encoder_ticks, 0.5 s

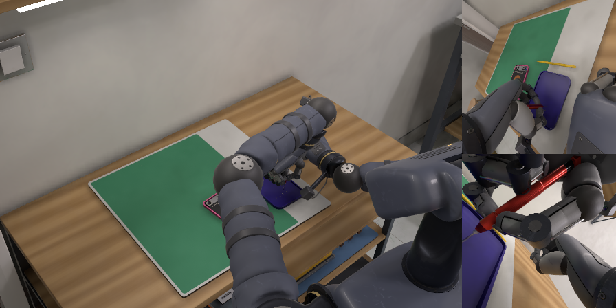R joints 68 42 -92 99 -24 -51 88, 691 -142 835, 77 -5 -64, 62 31 72, 0, tips 35 65 102, 21 42 64, 5 40 64, -10 38 59, -22 38 55. L joints 94 -9 -98 55 83 -106 132, 562 -57 838, -16 -17 -97, -31 -93 21, 0, tips 18 -36 107, 19 -57 108, 6 -45 63, -10 -43 56, -22 -42 51. Torso joints 560. Base. Camera -283 470 1796, 69 -31 -66, -39 -92 2
2826,2522,1005,3176,1775,1462,3049,0,35,65,102,21,42,64,5,40,64,-10,38,59,-22,38,55,3112,1945,931,2678,2998,846,3546,0,18,-36,107,19,-57,108,6,-45,63,-10,-43,56,-22,-42,51,560,0,0,2048

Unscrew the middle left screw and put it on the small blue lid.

2826,2521,1005,3176,1775,1462,3049,0,34,65,102,21,42,65,5,40,64,-10,38,59,-22,37,55,3124,1943,940,2670,3000,835,3535,0,19,-45,102,20,-52,106,6,-45,63,-10,-43,56,-22,-42,51,560,0,0,2048
